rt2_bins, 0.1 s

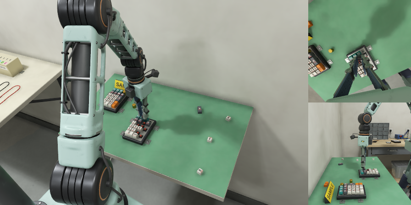R 455 183 79, 2 1 -100, -14 -99 -1, 14. Base. Camera -106 -338 847, 57 46 -69, 55 -83 -10

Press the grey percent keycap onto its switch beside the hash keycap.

0 127 127 126 127 128 144 233 128 128 128
